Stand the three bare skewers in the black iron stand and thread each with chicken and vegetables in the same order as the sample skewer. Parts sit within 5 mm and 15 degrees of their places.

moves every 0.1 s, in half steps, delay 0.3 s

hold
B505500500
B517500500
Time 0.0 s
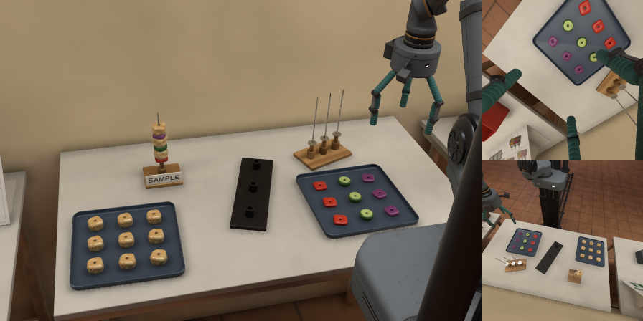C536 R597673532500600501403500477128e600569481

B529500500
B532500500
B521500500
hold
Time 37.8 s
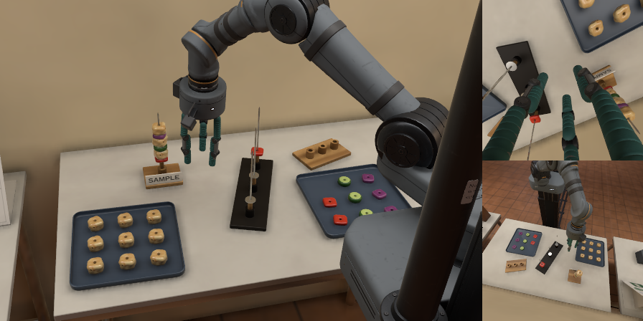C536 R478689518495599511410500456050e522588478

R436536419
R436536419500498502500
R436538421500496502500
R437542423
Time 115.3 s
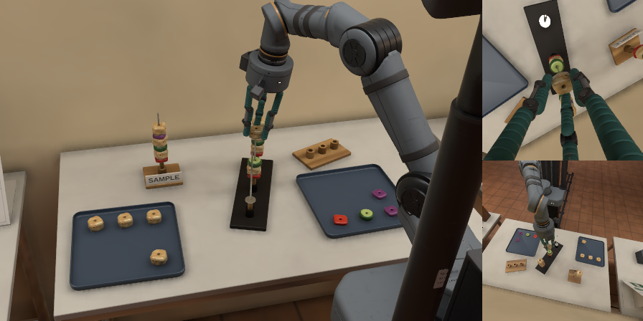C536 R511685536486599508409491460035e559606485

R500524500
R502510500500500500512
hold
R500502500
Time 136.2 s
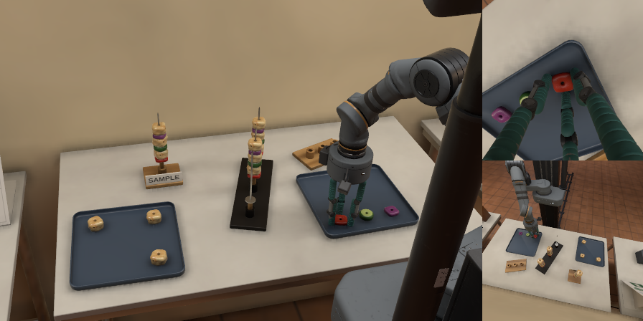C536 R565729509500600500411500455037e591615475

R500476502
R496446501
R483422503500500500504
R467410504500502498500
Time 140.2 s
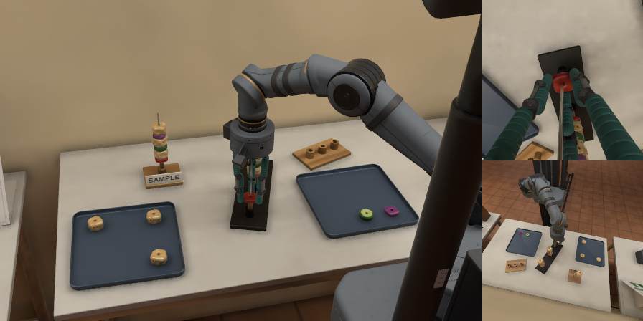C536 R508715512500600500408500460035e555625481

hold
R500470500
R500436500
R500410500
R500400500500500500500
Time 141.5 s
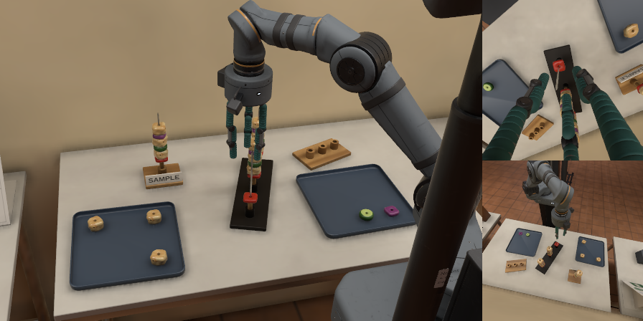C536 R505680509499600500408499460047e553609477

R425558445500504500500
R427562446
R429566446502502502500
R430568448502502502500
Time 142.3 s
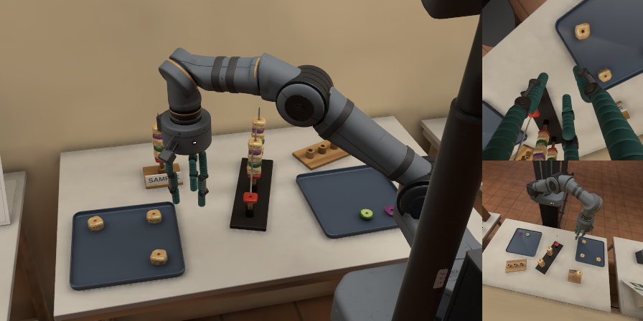C536 R474695487501600500407501464050e527623467

R458572472e470558484
R475560483
R491534494
R496512499
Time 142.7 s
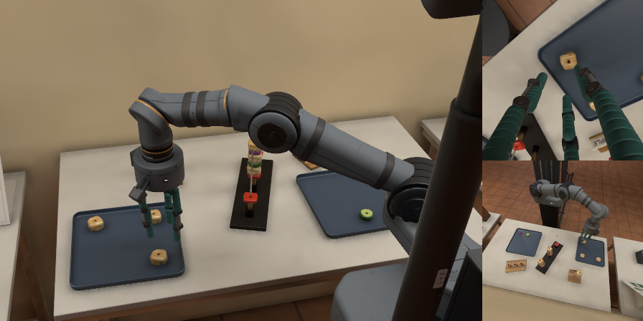C536 R459712475502600500406501465053e515635462

hold
hold
R500514500
R500528498
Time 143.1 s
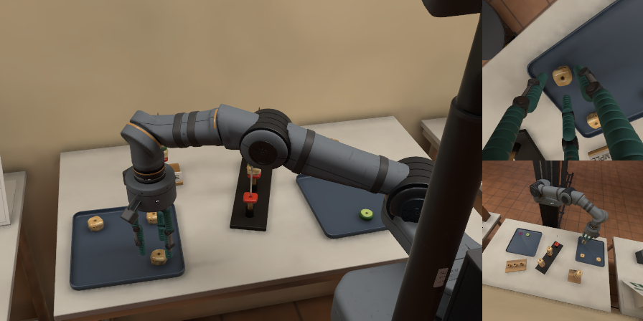C536 R456720473501600501406501466053e513641461

R500534498
R500530500
R500520500500502502500
R500512500500504502475
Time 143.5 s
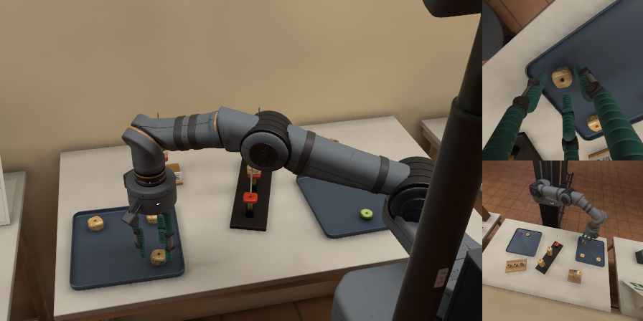C536 R456723473500600501406500466053e513643461

R500504500500502500500
R500502500498498500500
hold
hold
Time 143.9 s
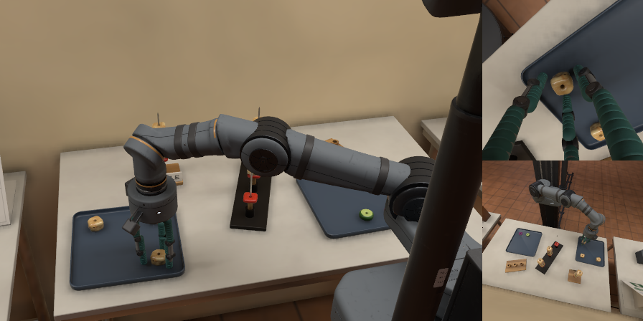C536 R456728473500600500406500467051e513646461

hold
R500474500
R502448502
R514424513
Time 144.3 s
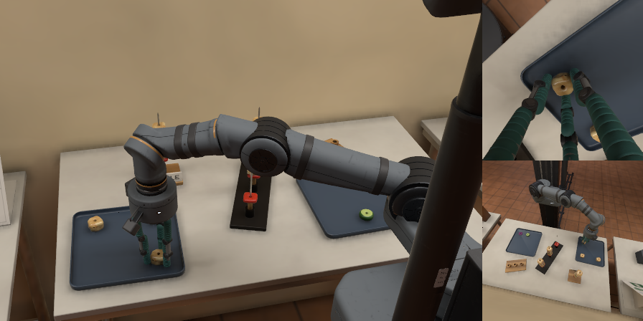C536 R456728473500600500406500466036e513646461

R532414524500498498504
R548416539
R560426548500498498500
R566432551500498498500
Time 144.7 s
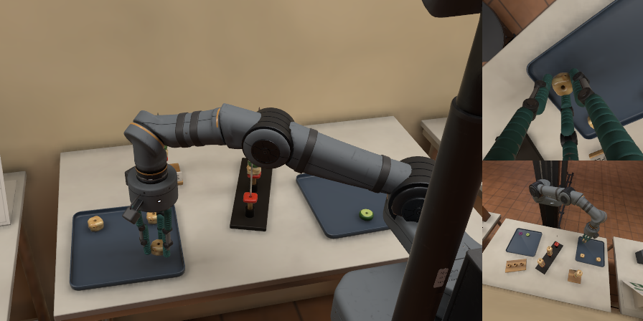C536 R457719474499600500406499466035e515639462

R566434551500496498500
R566434551e548462525
R565434553498498498500
R567436555498498498500
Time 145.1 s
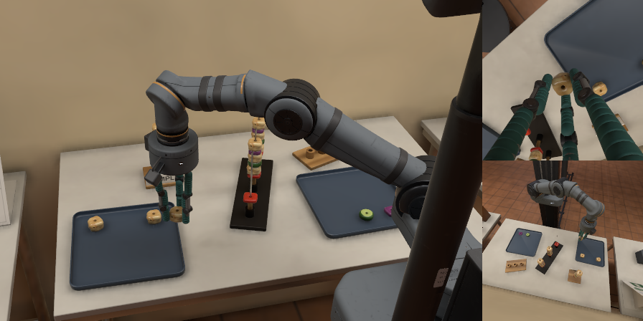C536 R467704482499600500406499465035e526627466

R569438556
R571444558500498498500
R572450558500496498500
R576458561
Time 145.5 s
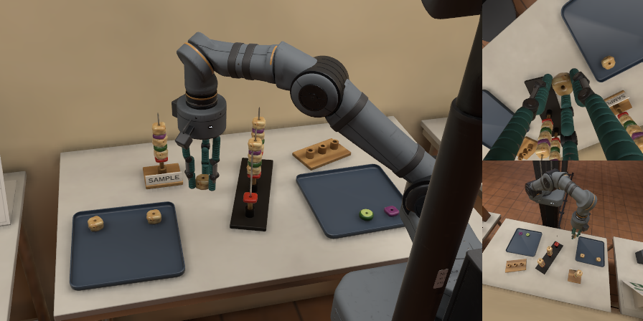C536 R483688495499600500407499463035e537618472

R578466563
R565480553
R550494540500498500500
R527502521
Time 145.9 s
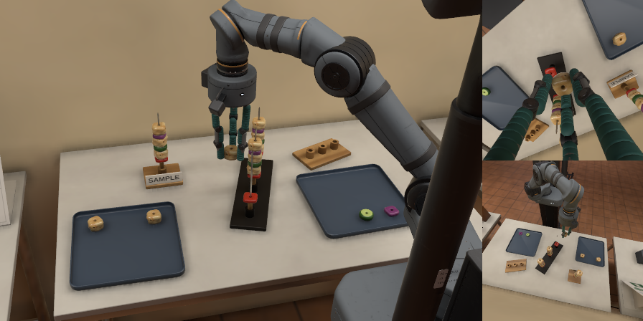C536 R496678505500600500408500461035e548611476

R509500508500500498500
hold
hold
R496506489
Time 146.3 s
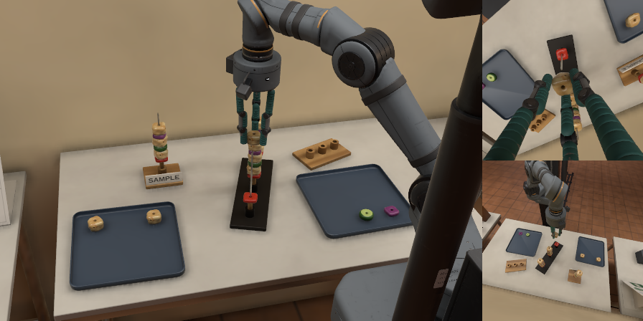C536 R509674516499600500408499460035e555609480

R493510480
R493512480
R495514485
R500520492
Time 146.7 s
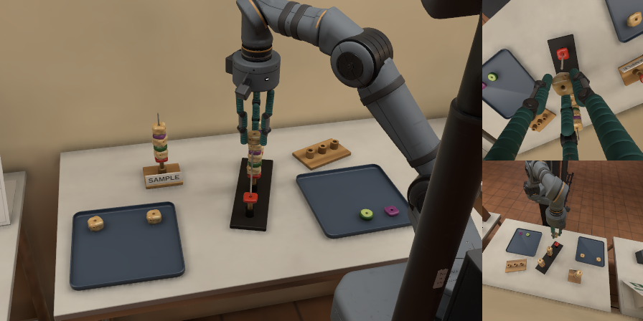C536 R509675515500600500408500460035e555609479

R500526498
R500540500e507520503
R500556500
R500574500
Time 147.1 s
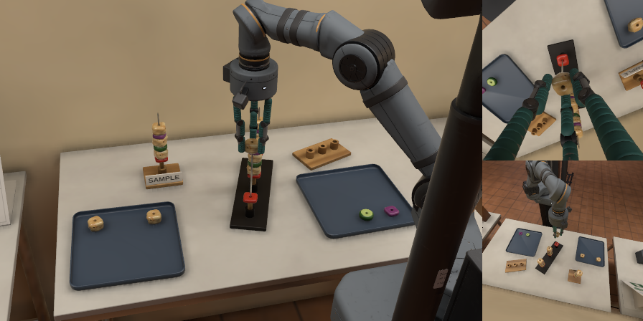C536 R508678512501600500408501460035e555609478

R498586500500500502500
R500594502
R500590502
R500570500
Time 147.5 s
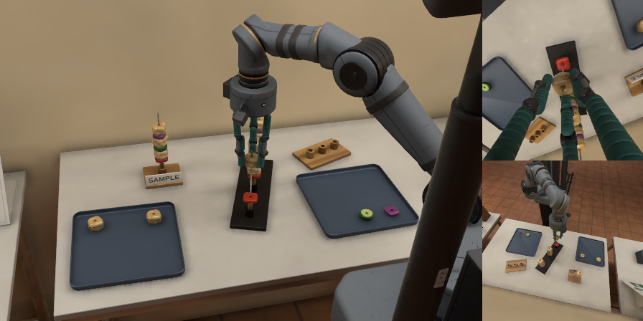C536 R508690512501600500408501460035e556614479

R500546500
R500524500
R500512500500500500512
R500504500
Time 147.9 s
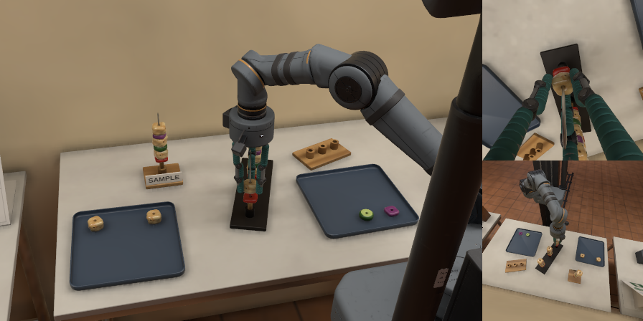C536 R508707512501600500408501460035e555621480

hold
hold
hold
hold
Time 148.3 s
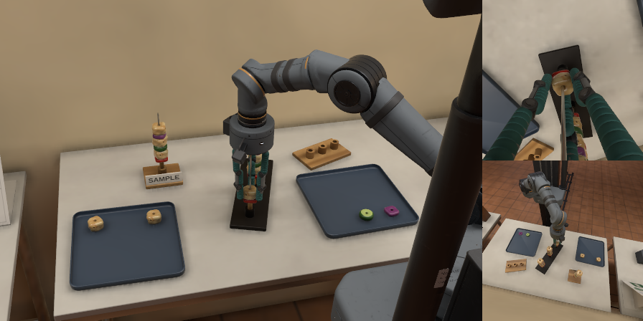C536 R508712512501600500408500460039e554623481

R500468500
R500436500
R500410500
R500400500500500500500
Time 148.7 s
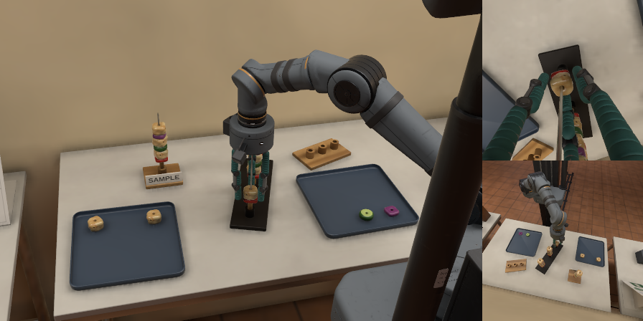C536 R508711512501600500408500460047e555623481

R498392502
R502394500e499470494
R518410499
R540434501
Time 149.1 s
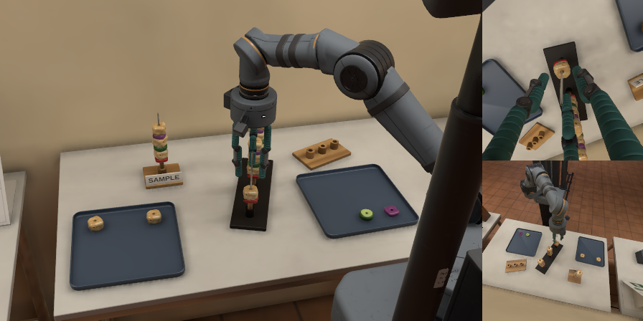C536 R508692512500600500408500460047e556614479

R569466503
R591498503
R601524503
R601540503498500500503
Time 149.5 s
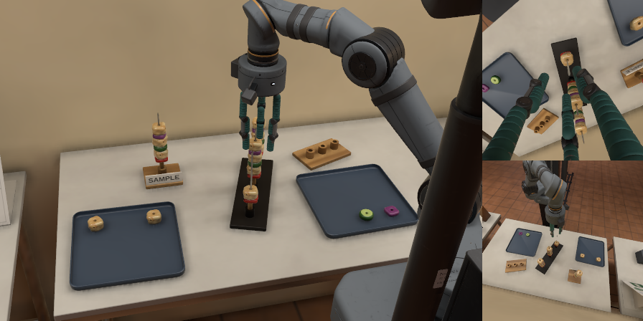C536 R513674512499600500408500460047e559607477

R595552502
R591558501
R589560501
R589562502
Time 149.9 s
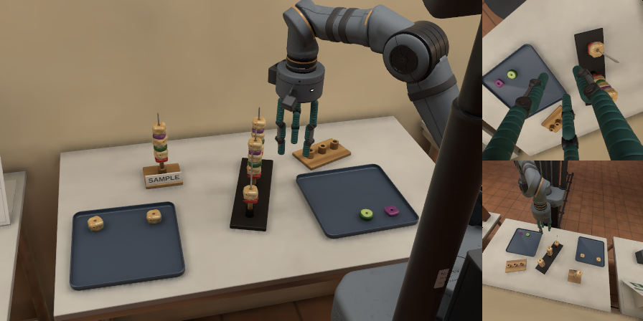C536 R532679513500600500408500460048e576603474

R587564502
R585564502
R585566502e545514496
R583568501500500500503e543522500
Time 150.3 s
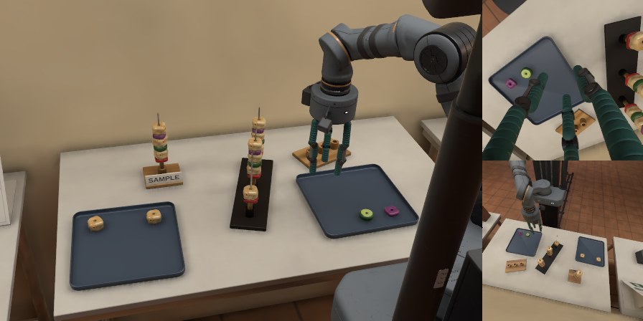C536 R551692513500600500408500460050e589602471

R579574501500500500503e536520505
R571576501500500500503
R551570501
R530556502
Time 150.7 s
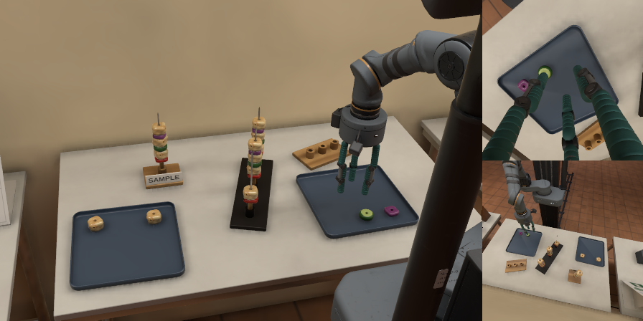C536 R572708513500600500408500460051e599605471

R514530501
R504510501
R500500500
hold
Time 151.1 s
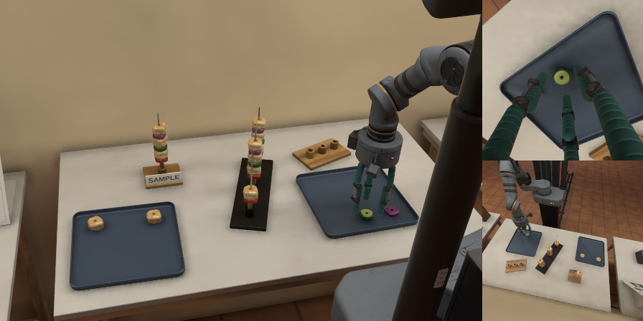C536 R581722514500600499408500460053e602610475

R498500500
R498512500
R498524500
R498526498
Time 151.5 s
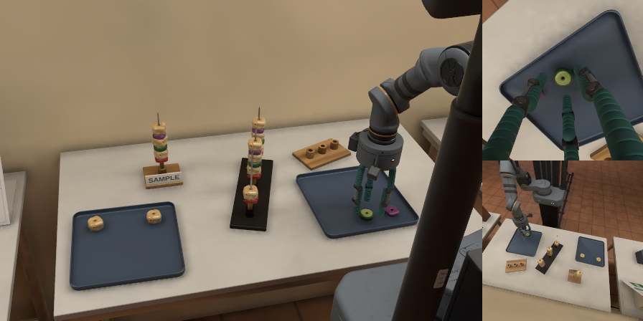C536 R582723514500600500408500460053e602610475

R500522500
R500516500502502500500
R500510500502502500475
R500504498
